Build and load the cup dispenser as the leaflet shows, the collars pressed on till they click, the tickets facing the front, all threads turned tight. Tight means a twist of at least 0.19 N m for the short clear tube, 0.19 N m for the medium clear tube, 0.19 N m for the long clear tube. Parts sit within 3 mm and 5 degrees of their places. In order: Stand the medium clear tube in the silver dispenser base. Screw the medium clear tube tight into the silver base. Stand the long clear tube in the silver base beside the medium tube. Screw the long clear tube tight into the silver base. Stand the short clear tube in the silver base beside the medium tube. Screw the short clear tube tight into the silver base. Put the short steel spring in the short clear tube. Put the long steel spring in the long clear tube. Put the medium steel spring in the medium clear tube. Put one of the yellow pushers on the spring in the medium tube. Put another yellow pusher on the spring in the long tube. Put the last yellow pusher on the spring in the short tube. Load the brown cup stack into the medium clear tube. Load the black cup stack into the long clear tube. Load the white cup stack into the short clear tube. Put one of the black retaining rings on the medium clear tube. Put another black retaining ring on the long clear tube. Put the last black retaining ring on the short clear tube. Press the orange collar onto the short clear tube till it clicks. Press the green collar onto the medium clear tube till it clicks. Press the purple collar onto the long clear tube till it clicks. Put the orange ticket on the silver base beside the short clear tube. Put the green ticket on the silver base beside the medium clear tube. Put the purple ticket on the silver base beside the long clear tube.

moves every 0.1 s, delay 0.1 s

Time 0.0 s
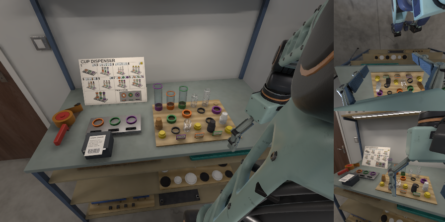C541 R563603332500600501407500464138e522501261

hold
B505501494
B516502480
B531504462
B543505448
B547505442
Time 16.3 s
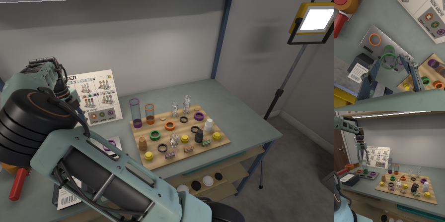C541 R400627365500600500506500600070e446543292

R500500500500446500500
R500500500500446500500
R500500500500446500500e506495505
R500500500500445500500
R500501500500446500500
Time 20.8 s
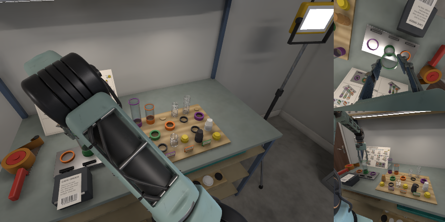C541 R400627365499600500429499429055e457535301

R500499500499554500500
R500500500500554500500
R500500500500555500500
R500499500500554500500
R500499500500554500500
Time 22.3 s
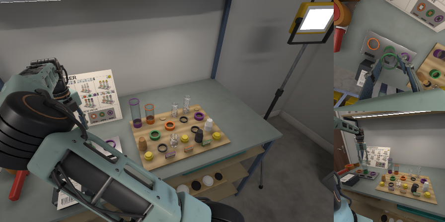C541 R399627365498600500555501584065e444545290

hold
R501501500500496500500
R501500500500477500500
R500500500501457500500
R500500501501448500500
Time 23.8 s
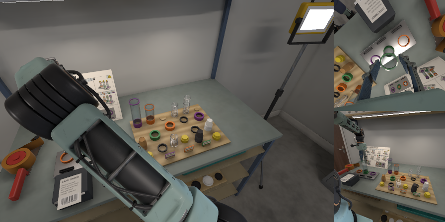C541 R399628365498600500402498478066e454537299

R500499499501446500500
R500500500500446500500e506498507
R500500501500446500500
R500500500500447500500
R500500500500446500500
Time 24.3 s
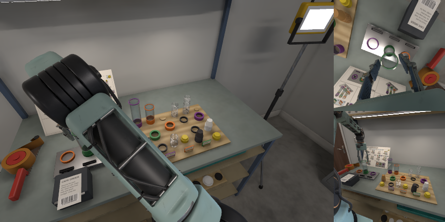C541 R399627365499600500468499405066e458535303

R500500500501446500500
R500500500501446500500
R500500499500446500500
R500500500500446500500e506500507
R500500501500446500500
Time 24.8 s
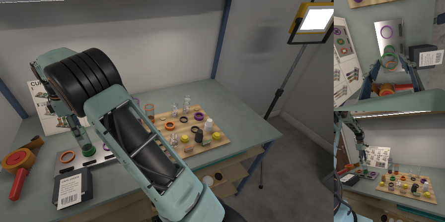C541 R400627365499600500565501424066e462534307

R500500500500446500500
R500500500500446500500
R500500500500447501500
R500500500500446501500
R500500500501450500500
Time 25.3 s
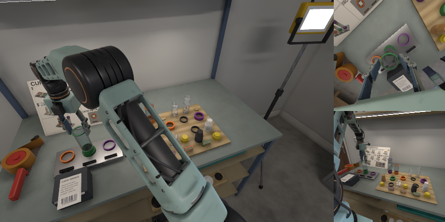C541 R400627365498600499599502516066e467534313

R500501500501469500500e502499502
R500500499500489500500
hold
R500500500
hold
hold
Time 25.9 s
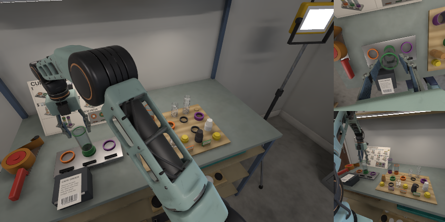C541 R400627365499600500591501542066e468534313

R500500500500500500482
hold
hold
hold
hold
hold
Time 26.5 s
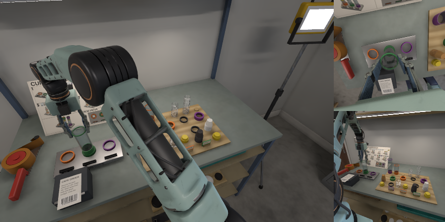C541 R400627365499600500590501543055e468534313

R499500500500513500500
R499500500500534500504
R500500500500549500500
R500500500499554500500
R500500500499555500500
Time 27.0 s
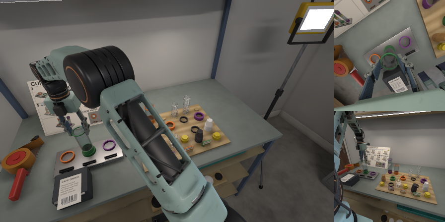C541 R400628365499600500599501490055e465534311

R500500500500554500500
R500500500500554500500e490501489
R500500500500554500500
R500500500500555499500
R500500500500553499500
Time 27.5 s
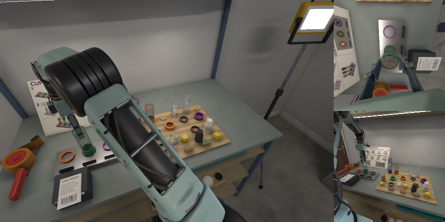C541 R400627365498600500543500410055e461534306

R500500500499554500500
R500500500499554500500
R500500500499554500500
R500500500499554500500e490504492
R500500500499554500500
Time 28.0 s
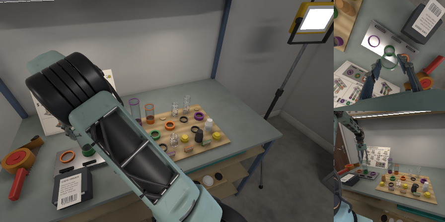C541 R400628365499600500445500417055e457536301

R500500500499554500500
R500500500499554500500
R500500500499553501500
R500500500500554501500
R500499500500554500500e491506491
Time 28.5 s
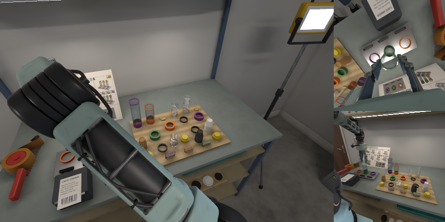C541 R400628365499600500400499504055e452538297

R500499500500554500500
R500499500500554500500
R500499500500555500500
R500499500500554500500
R500499500500553500500e491508492
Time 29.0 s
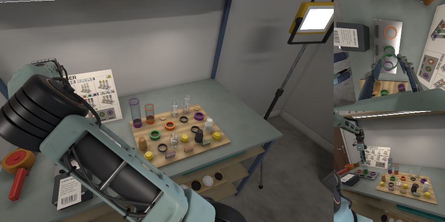C541 R400628365498600500452500588055e448541293

R500499500500554500500
R499499500499555500500
R499499500499555500500
R499499500499542500510
R500499500499519500500
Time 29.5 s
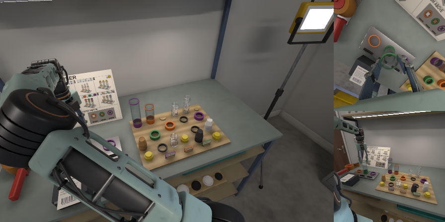C541 R400628365498600500548501588056e444545290

hold
hold
R500500500500488500500
R500500500501466500500e502497502
R500500500501451500500
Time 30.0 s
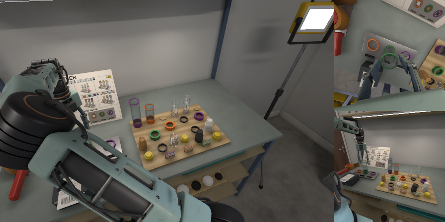C541 R399628365498600500544501590066e445544291

R500501499500446500500
R500500501500445500500
R500500501501446500500
R500500500501446500500e506494505
R500500499500446500500
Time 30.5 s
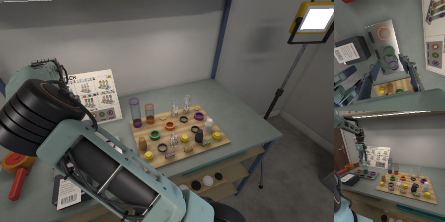C541 R399628365499600500446499584066e449541294

R500500500500446500500
R500500501500446500500
R500500500500447500500
R500500500500446500500e507495505
R500500500500446500500
